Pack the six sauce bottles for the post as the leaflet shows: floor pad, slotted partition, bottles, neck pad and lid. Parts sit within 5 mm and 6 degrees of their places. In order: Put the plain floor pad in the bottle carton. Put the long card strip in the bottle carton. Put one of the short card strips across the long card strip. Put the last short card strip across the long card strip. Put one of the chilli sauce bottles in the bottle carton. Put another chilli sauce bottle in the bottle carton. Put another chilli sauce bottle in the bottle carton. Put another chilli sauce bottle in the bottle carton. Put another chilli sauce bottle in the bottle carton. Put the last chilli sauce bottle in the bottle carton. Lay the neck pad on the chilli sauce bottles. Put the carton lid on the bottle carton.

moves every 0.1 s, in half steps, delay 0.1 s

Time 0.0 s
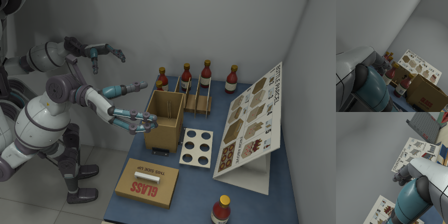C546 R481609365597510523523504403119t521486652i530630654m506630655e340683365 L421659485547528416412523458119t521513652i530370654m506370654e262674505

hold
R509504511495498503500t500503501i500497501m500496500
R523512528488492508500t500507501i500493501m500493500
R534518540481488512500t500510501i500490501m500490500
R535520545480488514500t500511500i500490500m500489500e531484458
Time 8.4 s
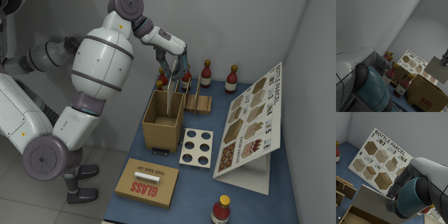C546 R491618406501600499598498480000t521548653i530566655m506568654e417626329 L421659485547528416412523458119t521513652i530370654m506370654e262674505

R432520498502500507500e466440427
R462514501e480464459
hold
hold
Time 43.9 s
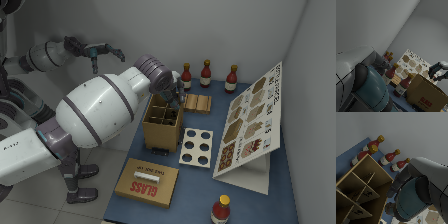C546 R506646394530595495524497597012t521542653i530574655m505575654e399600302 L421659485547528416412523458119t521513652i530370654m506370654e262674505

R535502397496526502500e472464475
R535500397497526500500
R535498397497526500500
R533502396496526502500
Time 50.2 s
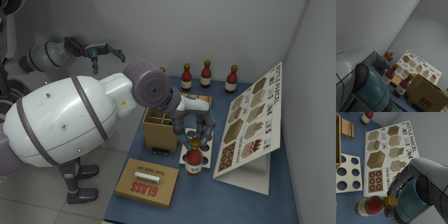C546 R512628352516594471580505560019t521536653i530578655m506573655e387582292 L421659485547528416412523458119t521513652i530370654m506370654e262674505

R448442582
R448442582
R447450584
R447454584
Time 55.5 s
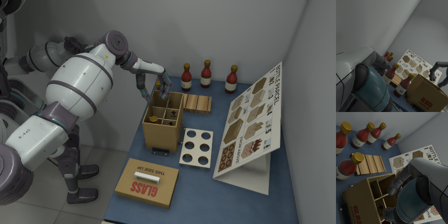C546 R483646417514595473590499543031t522532653i530583654m506583654e412616317 L421659485547529416412523458119t521513652i530370654m506370654e262674505

R505510609501528490500e577572621
R507510607501526490500e571560622
R507508600501524490500e560550617
R504508589501520493500e548542606
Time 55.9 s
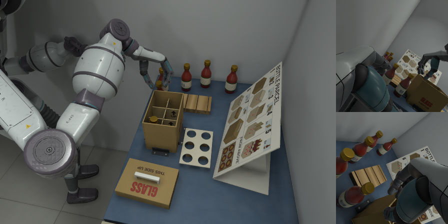C546 R485648441515595472597492523030t522533653i530583654m506583654e425629341 L421659485547528416412523458119t521513652i530370654m506370654e262674505

R503506575501518493500e537532591
R502506552500512494500
R500504524500506497500
hold
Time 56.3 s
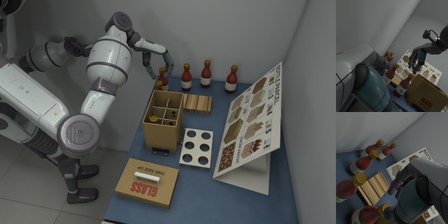C546 R485649453515594471598488514030t522533653i530583654m506583654e431633355 L421659485547528416412523458119t521513652i530370654m506370654e262674505

hold
R500500500
R497500500499494499500t500496500i500504500m500504500
R491500498499484499500
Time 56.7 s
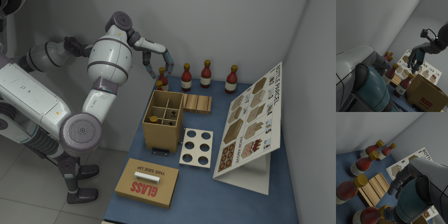C546 R485649452516594471598488514030t522533653i530583654m506583654e431633355 L421659485547528416412523458119t521513652i530370654m506370654e262674505

R487500494499478499500
R485500492500476500500
R485500492500474500500
R487500494500474500500
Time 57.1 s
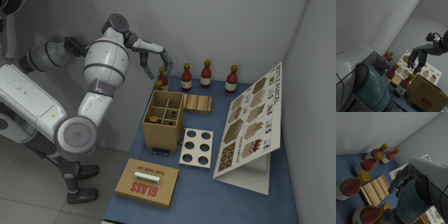C546 R482649451521594473594488531038t521529653i530587654m505587654e428631347 L421659485547528416412523458119t521513652i530370654m506370654e262674505

R484500494500472500500
R481500494500470500500e481476449
R481500491500466500500
R480500490500464500500
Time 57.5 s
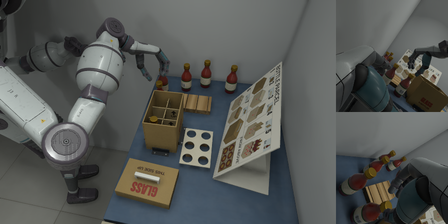C546 R480649451527593477587487548038t521529653i530587654m505587654e424627337 L421659485547528416412523458119t521513652i530370654m506370654e262674505

R480500490500462500500
R480500490499462501500
R480500490499460501500
R480500490500460500500
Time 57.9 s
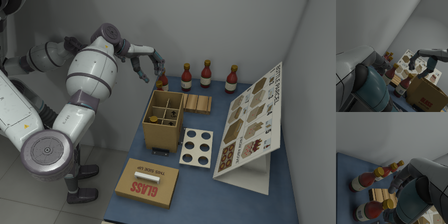C546 R476649449532593483571488570038t521529653i530587654m506587654e418621326 L421659485547528416412523458119t521513652i530370654m506370654e262674505

R481500488500462500500
R481500488500462500500
R481500488500462500500
R480502490499460501500e478452459
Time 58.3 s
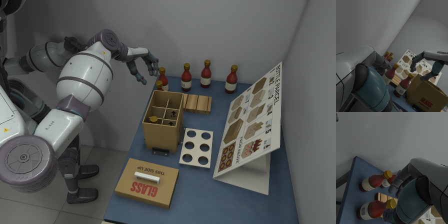C546 R472649447537593491549489587038t521529653i530587654m506587654e412614317 L421659485547528416412523458119t521513652i530370654m506370654e262674505

R481502491499460501500
R482500490499462501500
R482500490499462501500
R482500490499462501500
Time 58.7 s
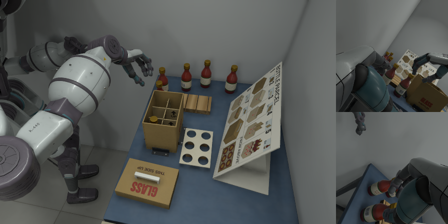C546 R468649446538592500523490597038t521529653i530587654m506587654e409605310 L421659485547528416412523458119t521513652i530370654m506370654e262674505

R482500490499462501500
R482500490499460501500
R482500490500464500500
R485500492500470500500
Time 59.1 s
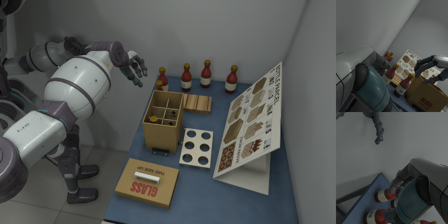C546 R464649444537592509496492600038t521529653i530587654m506587654e406600307 L421659485547528416412523458119t521513652i530370654m506370654e262674505

R488500492499474501500
R491500495499476501500
R491500495499476501500
R490500494499478501500
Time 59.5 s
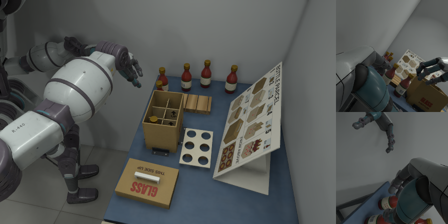C546 R461649443536592516477492597038t521529653i530587654m506587654e406598306 L421659485547528416412523458119t521513652i530370654m506370654e262674505

R490500494499478501500
R488500495499478501500
R491500498500482500500
hold
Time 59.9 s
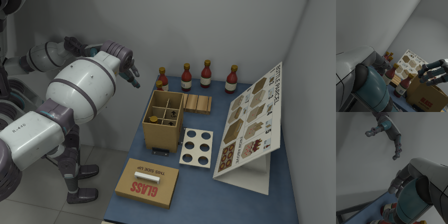C546 R459649442532592521462493592038t521529653i530587654m506587654e406598306 L421659485547528416412523458119t521513652i530370654m506370654e262674505

hold
hold
R511500502500510500500e506494502
R523500507499520499500
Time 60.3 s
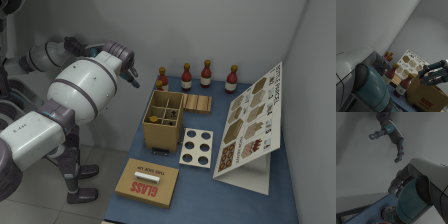C546 R459649442533592521462493592038t521529653i530587654m506587654e407598306 L421659485547528416412523458119t521513652i530370654m506370654e262674505

R532498509500528500500
R535498512500532500500
R539500513500536500500
R541500515499538499500
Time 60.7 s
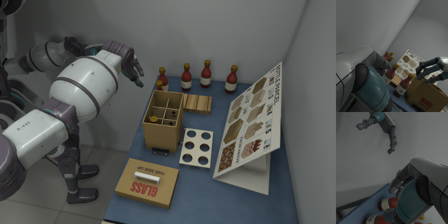C546 R465649444535593514480493598038t521529653i530587654m506587654e409599308 L421659485547528416412523458119t521513652i530370654m506370654e262674505

R543498514499540499500
R543496514500540497500
R543498514501538499500
R543498514501538499500
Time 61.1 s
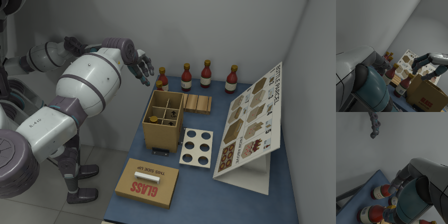C546 R474649446538593503508493599038t521529653i530587654m506587654e414603313 L421659485547528416412523458119t521513652i530370654m506370654e262674505

R539500513500536497500
R535498512500532497500
R529498510499526499500
R525498508499522499500
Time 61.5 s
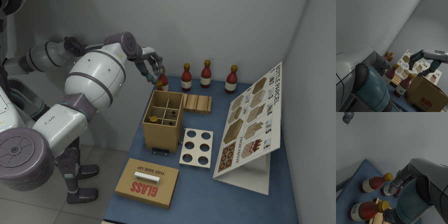C546 R482648448537593495531493595038t521529653i530587654m506587654e418608319 L421659485547528416412523458119t521513652i530370654m506370654e262674505

R516500506499514499500
hold
hold
R499500499
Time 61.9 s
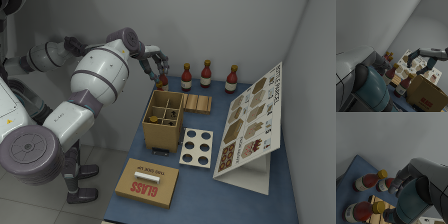C546 R485648449537593491539494592038t521529653i530587654m506587654e420610322 L421659485547528416412523458119t521513652i530370654m506370654e262674505

R499504499
R495522493e490498491
R493542486
R495550488
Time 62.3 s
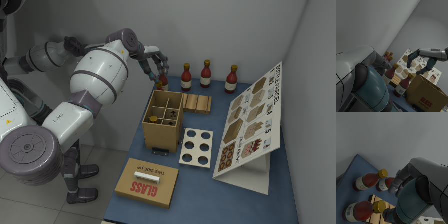C546 R484651448537592491539494592038t521529653i530587654m506587654e418610320 L421659485547528416412523458119t521513652i530370654m506370654e262674505

R497546495
R499526501501500499500
R499510501
hold
